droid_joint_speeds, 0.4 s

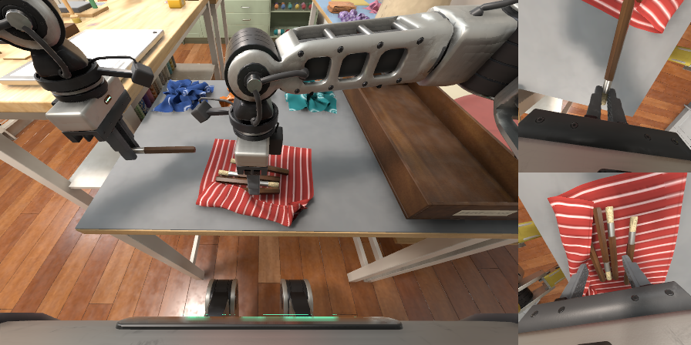R joints 97 15 -94 110 -84 86 7, 340 8 42, 0 0 -100, 100 -5 0, 62. L joints 128 60 -123 121 -74 82 -32, 367 251 85, 0 0 -100, -100 -7 0, 11. Torso joints 281. Base. Head 0 53. Camera 114 0 346, 61 0 -80, 0 -100 0

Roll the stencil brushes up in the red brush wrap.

[-0.01, 0.00, -0.01, 0.00, -0.01, -0.01, 0.09, 0.44, 0.00, 0.00, 0.00, 0.00, 0.00, 0.00, 0.00, 0.93, 0.000, 0.000, 0.000, 0.000, 0.00, 0.00]
